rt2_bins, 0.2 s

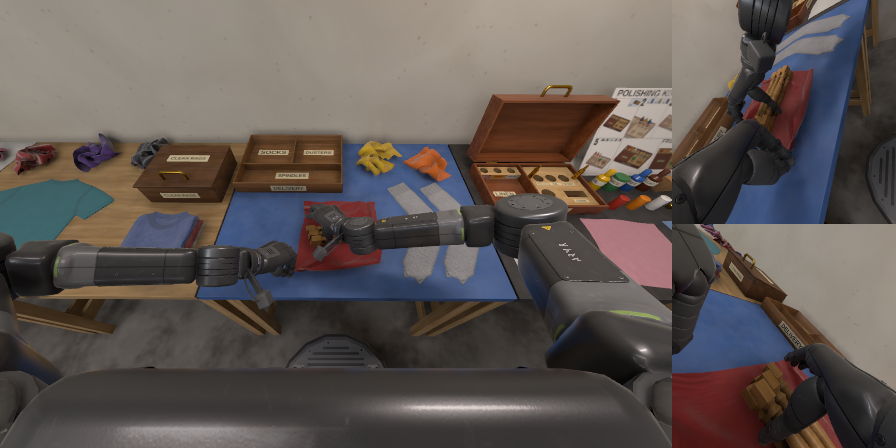R 459 52 35, 23 21 -95, 77 55 31, 96, tips 16 -13 123, 21 106 124, 4 106 126, -13 107 121, -27 101 104. L 308 133 51, 0 0 -100, -73 68 0, 0, tips 13 -47 123, 23 -48 125, 4 -51 125, -12 -47 122, -27 -48 110. Base. Head 0 54. Camera 66 1 624, 58 0 -82, 0 -100 0

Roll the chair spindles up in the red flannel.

0 132 128 128 128 128 128 0 128 128 128 128 128 128 128 128 128 128 128 128 128 128 128 128 128 128 128 128 128 255 128 128 128 128 128 128 128 128 128 128 128 128 128 128 128 128 128 128 128 128
